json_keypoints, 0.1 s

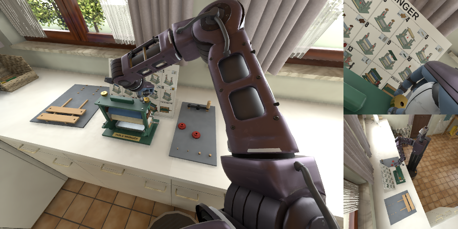R 565 -134 207, 0 0 -100, 67 -74 0, 8, tips 12 25 104, 16 53 105, 6 37 53, -8 36 47, -18 35 43. Base. Head -28 46. Camera 125 -37 560, 61 -33 -72, -47 -88 0
{"arm": {"points": [564.4, -134.3, 327.4, 555.3, -123.8, 207.4, 573.7, -144.3, 207.4], "thumb": [12.4, 25.0, 103.9], "index": [15.7, 52.9, 104.6], "middle": [5.6, 37.3, 53.2], "ring": [-8.4, 36.1, 47.2], "little": [-18.1, 34.8, 42.9]}, "base": [0.0, 0.0, 0.000], "head": [-0.487, 0.803]}

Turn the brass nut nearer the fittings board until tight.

{"arm": {"points": [562.1, -137.1, 327.8, 555.0, -129.9, 207.8, 567.8, -145.2, 207.8], "thumb": [15.4, 52.0, 91.8], "index": [17.3, 27.5, 92.3], "middle": [5.7, 37.3, 53.1], "ring": [-8.6, 35.5, 46.8], "little": [-17.7, 34.8, 42.9]}, "base": [0.0, -0.1, 0.000]}
